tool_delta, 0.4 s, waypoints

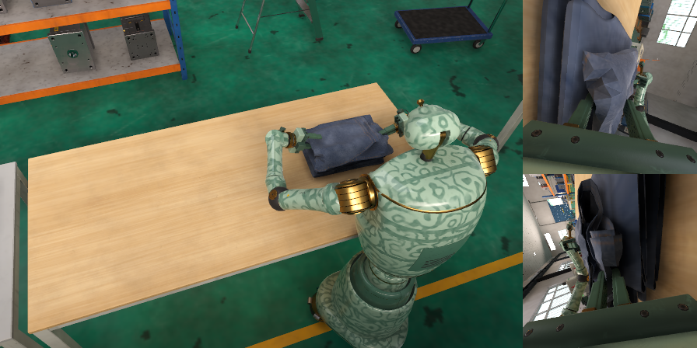R 575 1357 1299, -90 34 -28, 32 94 11, 10. L 269 1345 1235, 89 35 29, 33 -94 10, 48. Base. Camera 1437, 2 79 62, 100 -2 0

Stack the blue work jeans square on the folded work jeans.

R499500500500500500495 L527499500501500500500 B500500500
